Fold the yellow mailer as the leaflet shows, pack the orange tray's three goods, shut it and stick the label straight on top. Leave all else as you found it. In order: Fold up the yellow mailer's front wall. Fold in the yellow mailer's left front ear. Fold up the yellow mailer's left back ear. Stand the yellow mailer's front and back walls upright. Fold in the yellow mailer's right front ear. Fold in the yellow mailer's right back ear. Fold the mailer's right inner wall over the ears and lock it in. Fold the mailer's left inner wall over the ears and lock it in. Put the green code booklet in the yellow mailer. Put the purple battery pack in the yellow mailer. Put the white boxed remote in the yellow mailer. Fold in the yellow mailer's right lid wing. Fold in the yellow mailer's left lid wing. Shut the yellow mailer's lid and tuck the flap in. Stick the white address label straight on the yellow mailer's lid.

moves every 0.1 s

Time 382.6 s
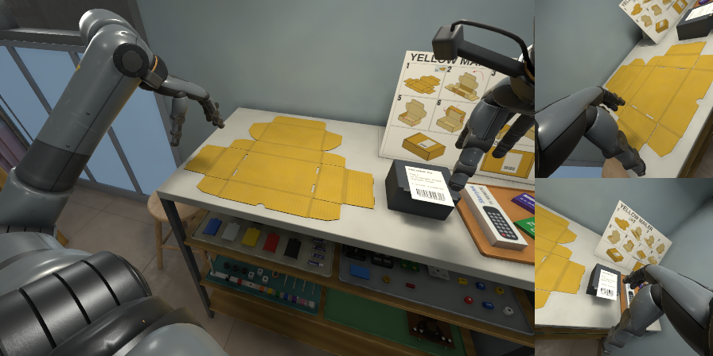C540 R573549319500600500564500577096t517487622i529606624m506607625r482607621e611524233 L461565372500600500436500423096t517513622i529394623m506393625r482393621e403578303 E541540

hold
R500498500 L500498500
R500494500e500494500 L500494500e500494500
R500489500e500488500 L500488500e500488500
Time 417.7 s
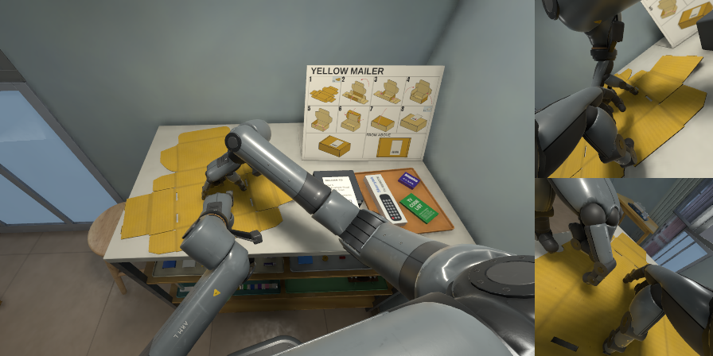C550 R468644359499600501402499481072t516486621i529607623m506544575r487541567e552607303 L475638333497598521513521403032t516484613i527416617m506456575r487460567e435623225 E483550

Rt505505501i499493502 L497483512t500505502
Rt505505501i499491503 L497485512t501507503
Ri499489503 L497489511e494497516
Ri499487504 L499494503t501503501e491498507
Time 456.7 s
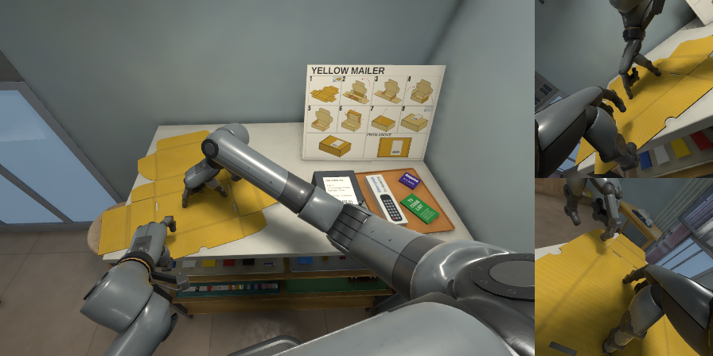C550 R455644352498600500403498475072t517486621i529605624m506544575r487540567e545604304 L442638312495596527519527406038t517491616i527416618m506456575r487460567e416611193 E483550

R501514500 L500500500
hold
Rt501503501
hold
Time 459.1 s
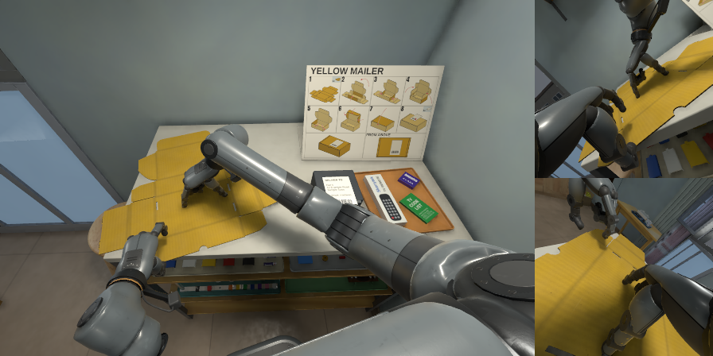C550 R454644352497600500403497475073t517484621i529603624m506544575r487540567e544604305 L436642311492591541518542411038t517491616i527416618m506456575r487460567e420608184 E483550

L498522504500500500500
Rt503514504 L498518508
L496510512
Rt503515504 L495503513e493503511
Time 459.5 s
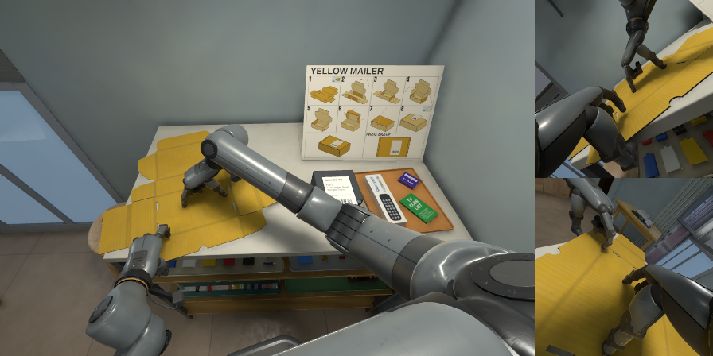C550 R454644352497600500403497475073t517485621i529603624m506544575r487540567e544604305 L435647314492591542518542411038t517491616i527416618m506456575r487460567e422610185 E483550

Rt503515505 L496499511
Rt503516505 L498495507
L499489504
Rt503517505 L499485504
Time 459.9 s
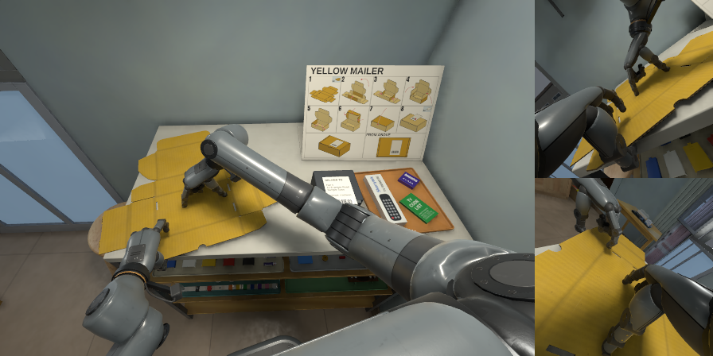C550 R454644352497600500403497475072t517485621i529603624m506544575r487540567e545604305 L434644315492591542518542411039t517492616i527416618m506456575r487460567e419610188 E483550

L498484506t500499499
L501487508t500499499
Rt503517505 L505491509499500500500
R503518501499500499500 L511494510498500500500
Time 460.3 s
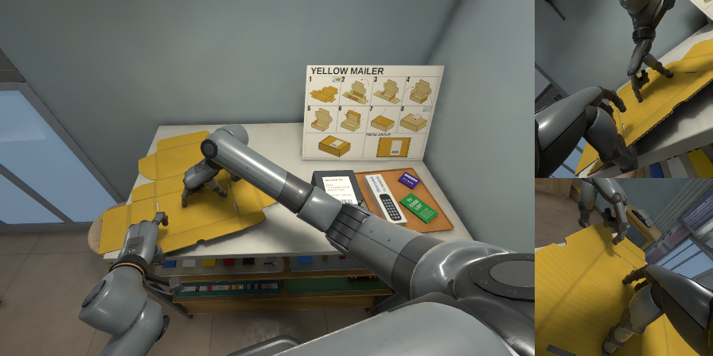C550 R454644353497600500403498475072t517486621i529603624m506544575r487540567e545604306 L436639318492591541518542411041t516493616i527416618m506456575r487460567e417611191 E483550

Rt503518505 L517496511t502497499
L519497512497500499500
L520497513
Rt503518505 L519496514497500499500t502497499e504509521
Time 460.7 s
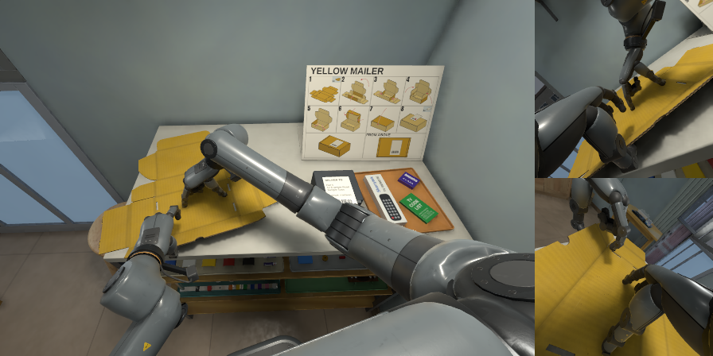C550 R454644353498600500403498475071t517486621i529603624m506544575r487540567e544604306 L444638322492592539518540410040t516493616i527416618m506456575r487460567e420615197 E483550

L518495514497500499500t502497499e503508522
Rt503519504 L511493515496500499500t503496499
L502491517495500499500
L494490519494500499500
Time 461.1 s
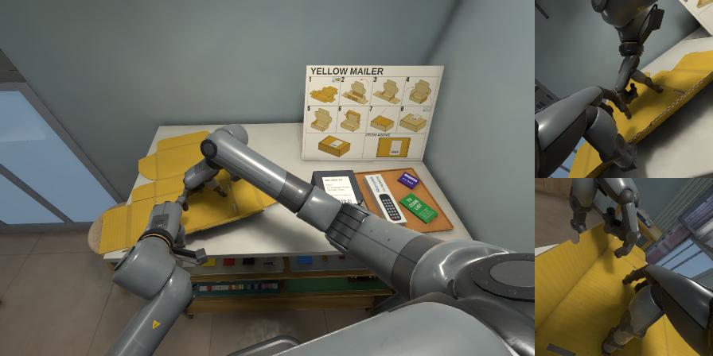C550 R454644353498600500403498475072t517486621i529604624m506544575r487540567e544604306 L447634327493594534518534408039t517492615i527416618m506456575r487460567e420617207 E483550

Rt503520504 L488492519494500498500
L484495520494500498500
Rt503520505 L480499520494500499500
L476504520494500499500
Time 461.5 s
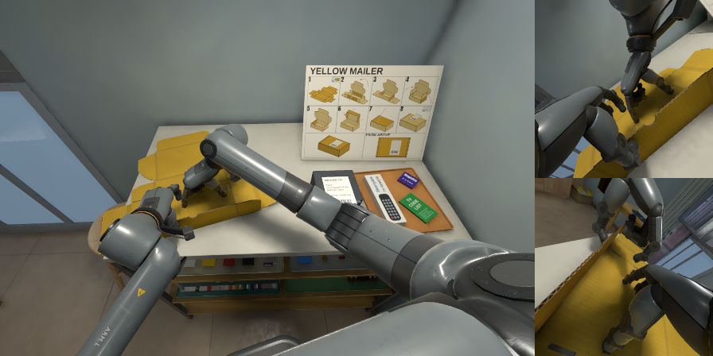C550 R454644353498600500403498475071t517487622i529604624m506544575r487540567e544604306 L440632334495596526519526405038t521491615i527416618m506456575r487460567e416617217 E483550

L472509521494500499500t497498499
Rt503520505 L474513520495500500500t496498500
L479515518497500500500
L487510507499501500500t496498500
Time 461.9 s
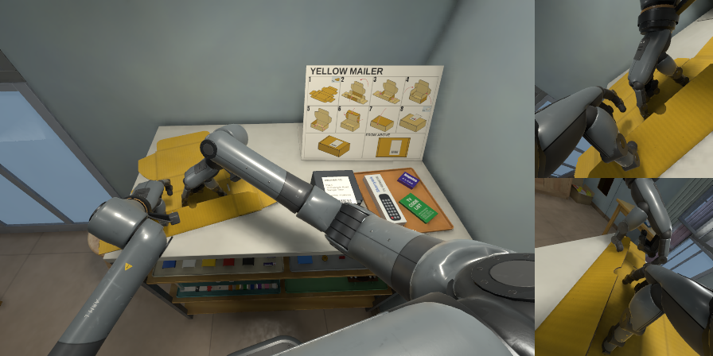C550 R454644353498600501403498475071t517487622i529604624m506544575r487540567e544604306 L431636340496598521519521404038t519491615i527416618m506456575r487460567e412616223 E483550

L495502493500502500500t496499500
L496499479500502500500
L492499468499502500500
L483504464499503500500e487486457
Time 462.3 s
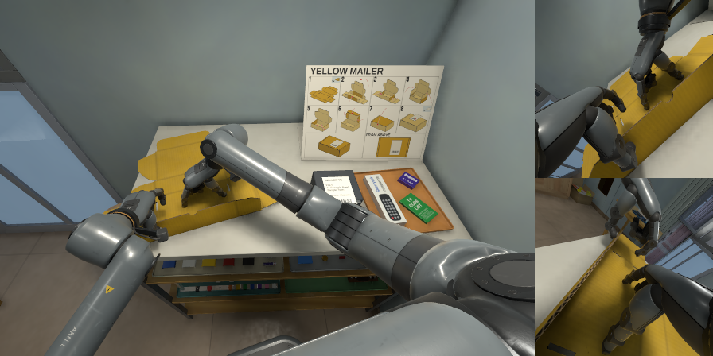C550 R454644353498600500403498475070t517487622i529604624m506544575r487540567e544604306 L429634329497598521516521404037t515490615i527416618m506456575r487460567e410614214 E483550

Rt503519504 L474510465499504500500t499500500e485480452
L473512473500505500500t501501500e486478460
L477509483500506500500
Rt502519504 L485505493499505500500t502501500
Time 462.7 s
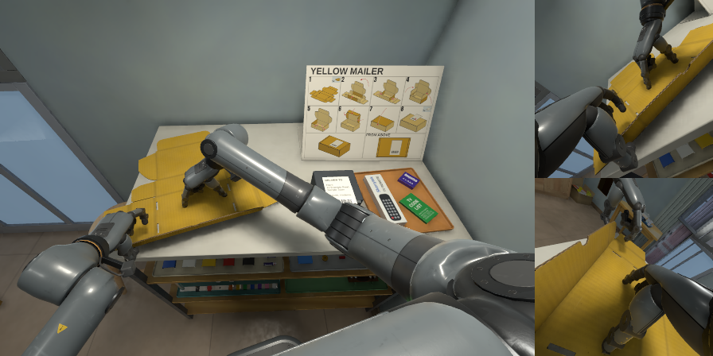C550 R454644353498600500403498475071t517487622i529604624m506544575r487540567e544604306 L419637317498598521508522403038t516491615i527416618m506456575r487460567e404605197 E483550

hold
hold
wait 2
L498503503
L498504503
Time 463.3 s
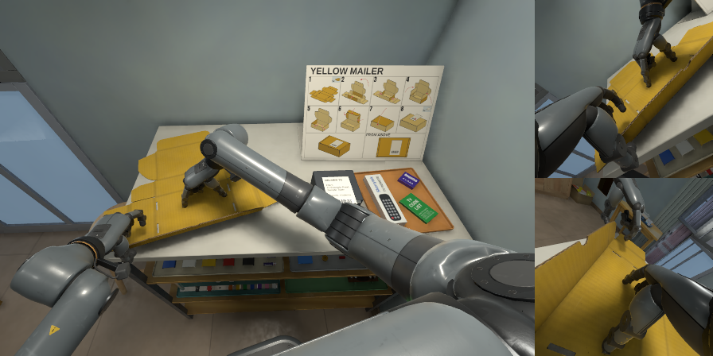C550 R454644353498600500403498475071t517487622i529604624m506544575r487540567e544604306 L419638317498598521507521402038t517491615i527416618m506456575r487460567e403603196 E483550

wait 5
Rt502518504
Rt502517504
Rt502516504
Rt502515504
Rt502514503
Rt502514503
hold
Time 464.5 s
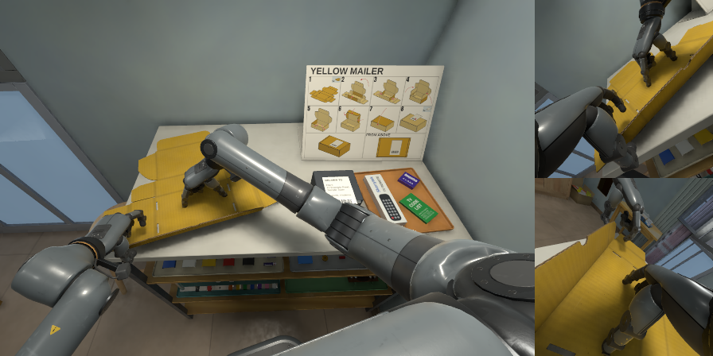C550 R454644353498600500403498475072t517486621i529603624m506544575r487540567e544604306 L418638317498598521507521402038t517491615i527416618m506456575r487460567e403603196 E483550

Rt502514504
hold
hold
hold
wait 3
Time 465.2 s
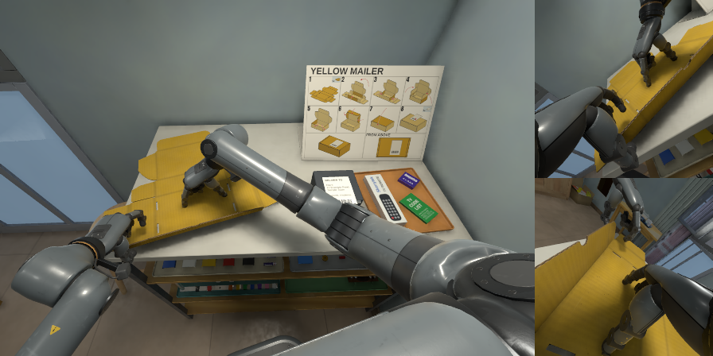C550 R454644352497600500403498475072t517485621i529603624m506544575r487540567e544604306 L418638317498598521507521402038t517491615i527416618m506456575r487460567e403603196 E483550

L498501508500504500500
L496499513500508500500
L495498518499512500500
L495498521499515499500
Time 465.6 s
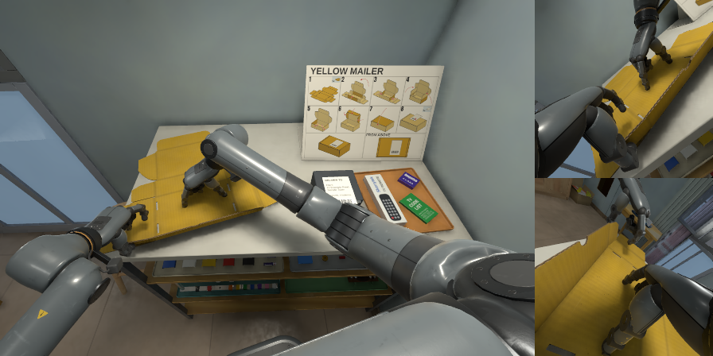C550 R454644353497600500403498475072t517485621i529603624m506544575r487540567e544604306 L417637322501598520493521402039t517491615i527416618m506456575r487460567e397600200 E483550

L499497522500517499500
L503497521500517500500
L507498519500517500500
L509499517500517499500t500500501
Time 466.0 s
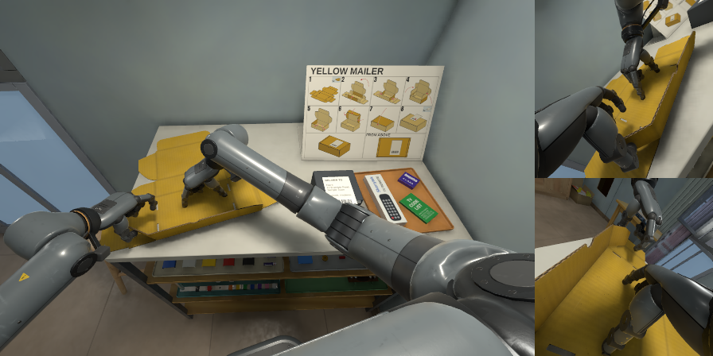C550 R454644353497600500403498475072t517485621i529603624m506544575r487540567e544604306 L420635330506598520468521407039t517492615i527416618m506456575r487460567e387590211 E483550

L511500515500517499500
L512500514500517500500
L515501511500517500500t500499500
L517502509499517499500
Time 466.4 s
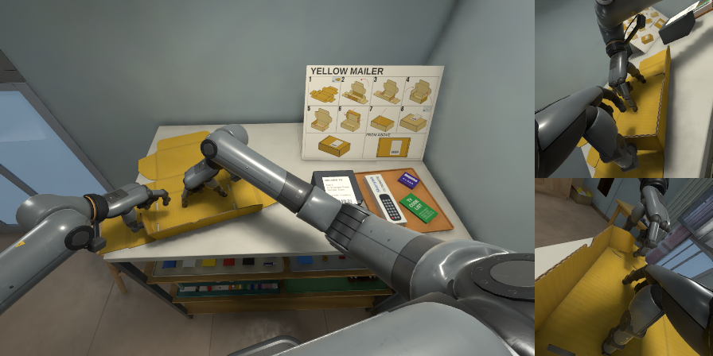C550 R454644352497600500403498475072t517485621i529603624m506544575r487540567e544604306 L426634334511598518445521419039t517492616i527416618m506456575r487460567e382584221 E483550

L519502507499518499500
L520502506500518499500
L520504502500517500500
L521505498500517500500
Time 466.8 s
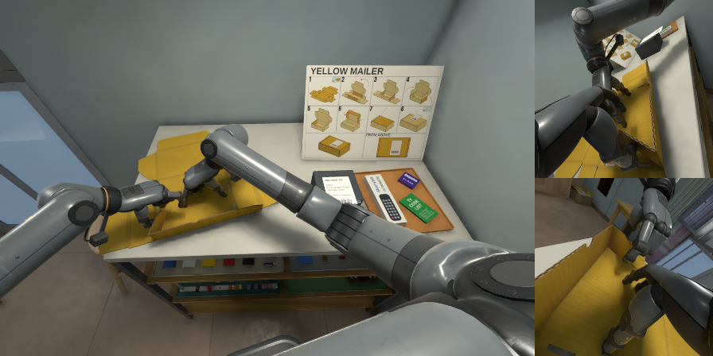C550 R454644352497600500403498475072t517485621i529603624m506544575r487540567e544604306 L435635335515598514426521437039t517492616i527416618m506456575r487460567e382584230 E483550

L522507493499517499500
Rt501514504 L523509489499516499500t501499499
L518509489500512500500
L511506493500508500500
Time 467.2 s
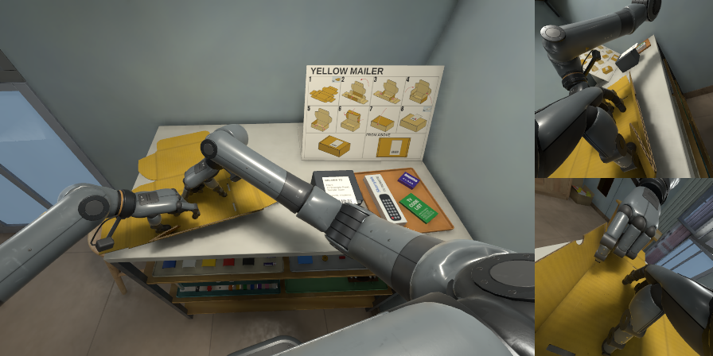C550 R454644352497600500403498475071t517486621i529603624m506544575r487540567e544604306 L444638329518598511414521454038t517491615i527416618m506456575r487460567e384586233 E483550

L497500500
L483494508499501499500
L472491511
L466491509
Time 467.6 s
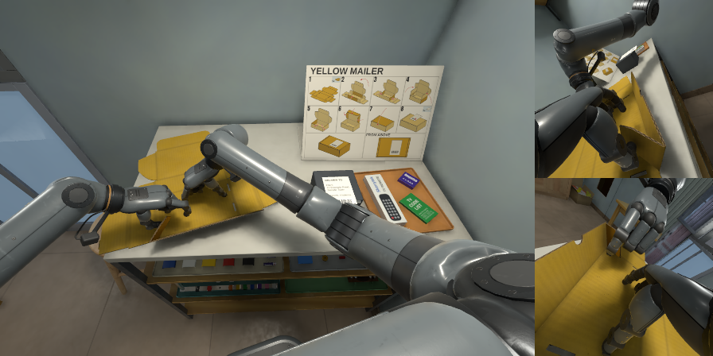C550 R454644352497600500403498475071t517486621i529603624m506544575r487540567e544604306 L437634331519598510413521456038t517491615i527416618m506456575r487460567e383584234 E483550

L462492502t500501501
L460493497
Rt502514504 L459488501
L457482509e494485503
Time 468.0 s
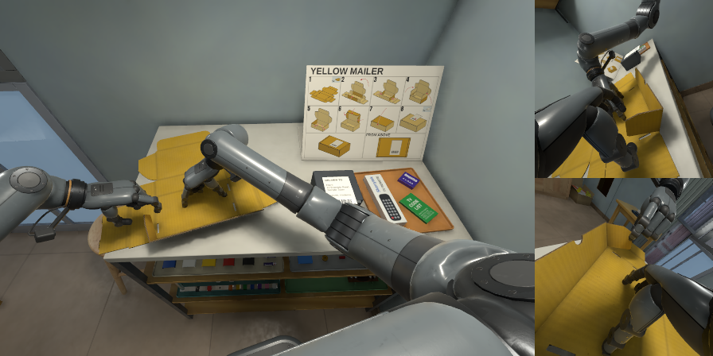C550 R454644353497600500403498475071t517486621i529603624m506544575r487540567e544604306 L419628330519598510413522455039t517492616i527416618m506456575r487460567e381580231 E483550

L459483520499499501500
L461489531499497501500
R503518501 L470500541500496500500
L477510548500495500500
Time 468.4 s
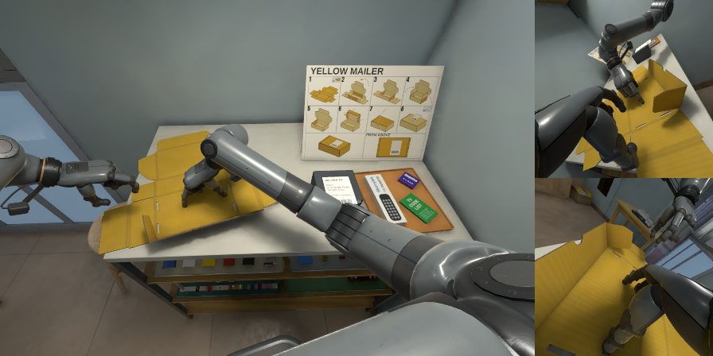C550 R454644353497600500403498475071t517486621i529603624m506544575r487540567e544604306 L404625344519598511415521451039t517492616i527416618m506456575r487460567e382578241 E483550

L482514550500494500500
L485516545500494501500
L491521533500496501500
L498527521500498501500
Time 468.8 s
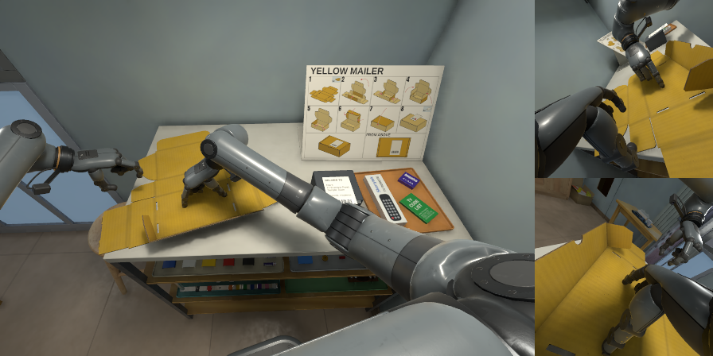C550 R454644352497600500403498475071t517486621i529603624m506544575r487540567e544604305 L399632359518598511419521446039t517492616i527416618m506456575r487460567e390580258 E483550

L501528511500498501500
Rt502515504 L503524506
L502516503
hold
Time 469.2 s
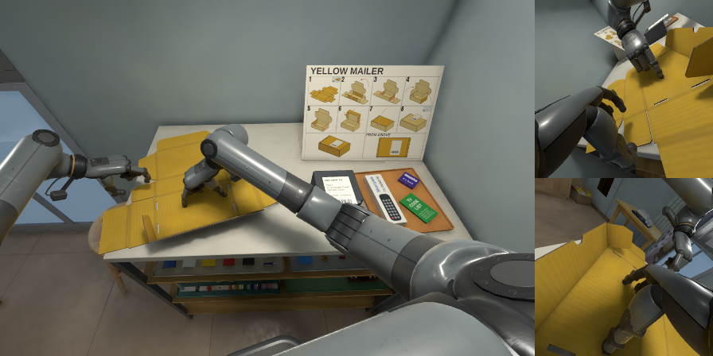C550 R454644352497600500403498475071t517486621i529603624m506544575r487540567e544604306 L401640361517598512419521445039t517492616i527416618m506456575r487460567e394583262 E483550

hold
Rt502514504
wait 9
Rt502515504
hold
hold
hold
hold
Rt502514504
hold
hold
L500508500
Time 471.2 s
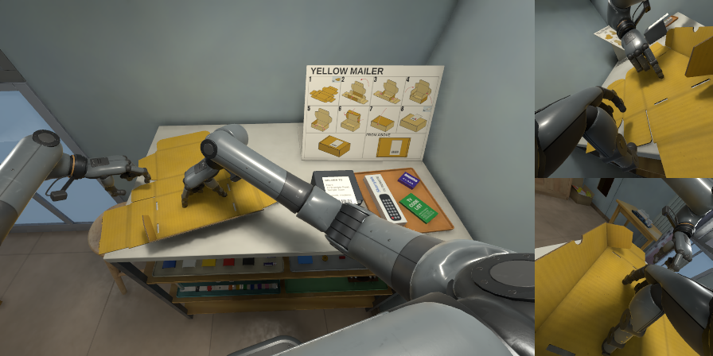C550 R454644352497600500403498475071t517486621i529603624m506544575r487540567e544604306 L401640361517598512419521445039t517492616i527416618m506456575r487460567e393583262 E483550

L502513497
L502514498
L502512501
L503509504e501499502
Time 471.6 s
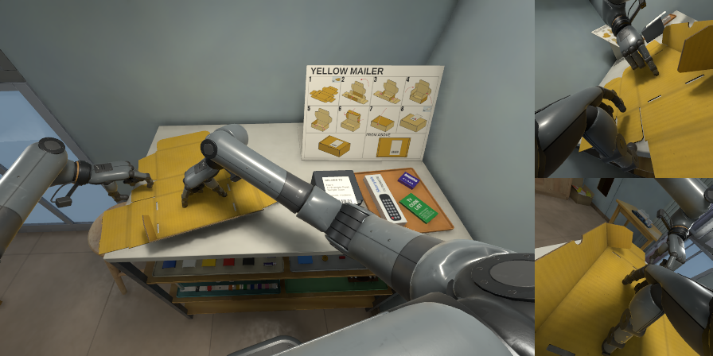C550 R454644352497600500403498475071t517486621i529603624m506544575r487540567e544604306 L402644359517598512419521445039t517492616i527416618m506456575r487460567e394585260 E483550

L505505505
L507505505
Rt502515504 L507505505
L505505504
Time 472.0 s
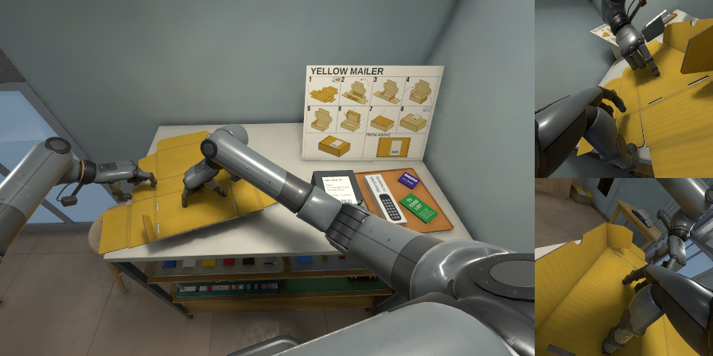C550 R454644353497600500403498475071t517486621i529603624m506544575r487540567e544604306 L404644360516598512419520445040t517493616i527416618m506456575r487460567e394584261 E483550

hold
Lt500498499
L502506503t501497499
hold
R503518501t502514504 L503505504t501497500
L503502504t501496500
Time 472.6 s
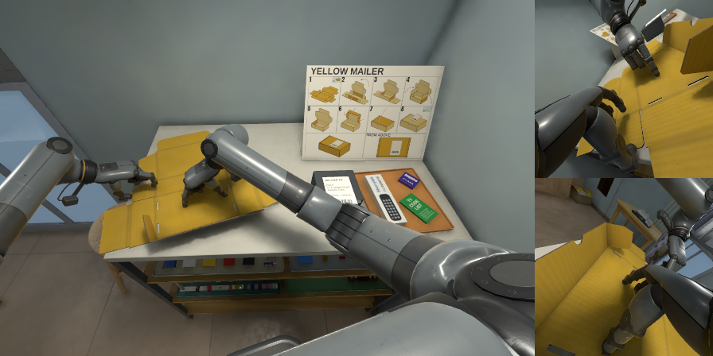C550 R454644353497600500403498475071t517486621i529603624m506544575r487540567e545604306 L404644360516598512419520445040t516493615i527416618m506456575r487460567e394584261 E483550

L503500503
L503497503
R503518500 L504495504500500500500t502496499
L506493505499500503500
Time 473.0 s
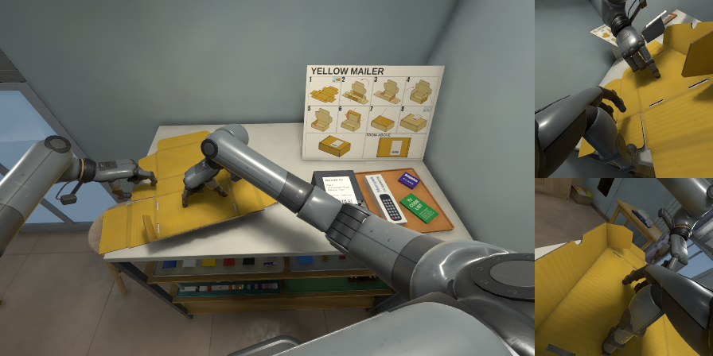C550 R454644353497600500403498475071t517485621i529603624m506544575r487540567e545604306 L404642360515598512419519445040t516493616i527416618m506456575r487460567e393584260 E483550

L509492505497500506500t502495498
L512491506496500510500
L516491507495500513500t503494498
L519492508494500514500
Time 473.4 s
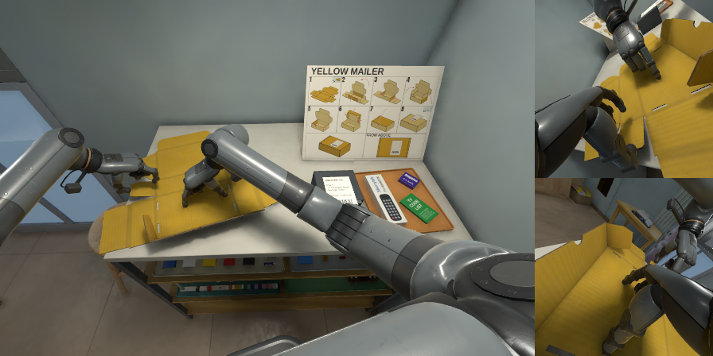C550 R454644353497600500403497475071t517485621i529602624m506544575r487540567e545604306 L407638361500600506417503444040t516493616i527416618m506456575r487460567e392580261 E483550

Rt502515504 L521495509494500514500
L520498509496500512500t504494498
L516501507497500508500
L507502504498500504500t504493498
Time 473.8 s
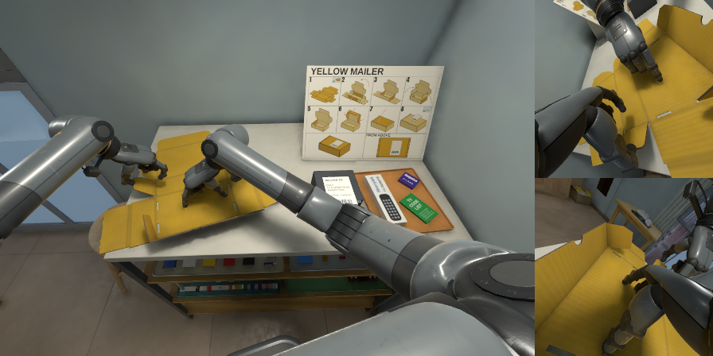C550 R454644353497600500403497475071t516485621i529603624m506544575r487540567e545604306 L411633363480598499418483445040t516493616i527416618m506456575r487460567e393576266 E483550

R503518501 L498501501499500500500
L492500499501500495500
L488500498503500491500
L485500499504500487500t500501500
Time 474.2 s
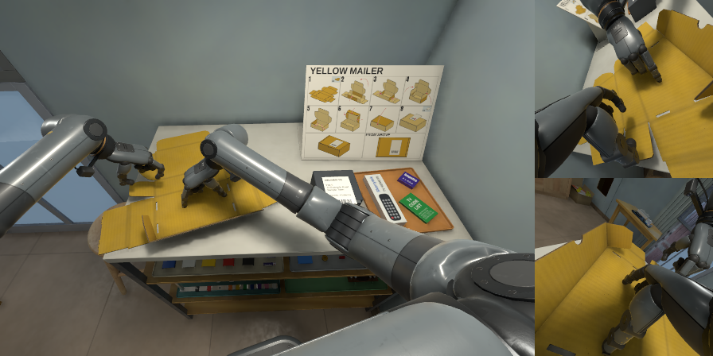C550 R454644352498600500403498475071t517486621i529603624m506544575r487540567e544604305 L409632362485599501417488445034t520486614i527416618m506456575r487460567e391576263 E483550

R503518501 L484501499505499484500t498504501
L485502499506499483500t498505502
L485504498505500484500e498505493
L487509499503500487500t499502501
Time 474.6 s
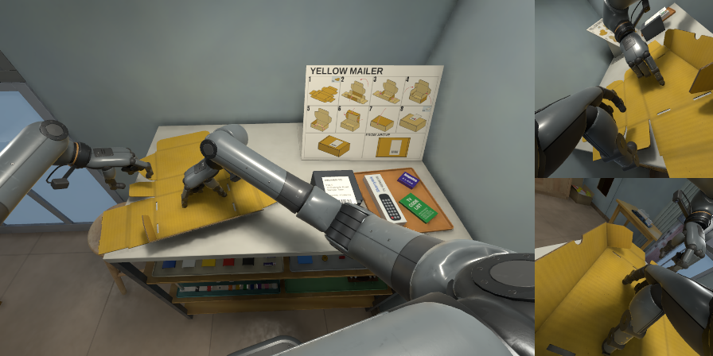C550 R454644352498600500403498475071t517486621i529603624m506544575r487540567e544604306 L404632360509599509418513445038t518491616i527416618m506456575r487460567e390579259 E483550

L488515500502500491500
Rt503514504 L491520500501500495500
L493520501
L496514502
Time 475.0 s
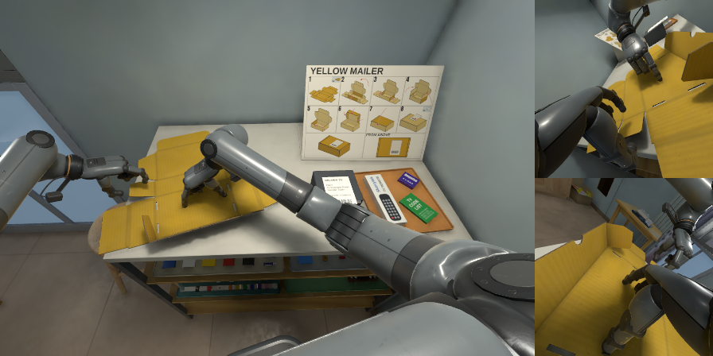C550 R454644352497600500403498475071t517486621i529603624m506544575r487540567e544604306 L400639359518598512419521445039t517492616i527416618m506456575r487460567e392582259 E483550

Rt502514504
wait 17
Rt501514504
hold
hold
hold
hold
Rt502515504
hold
hold
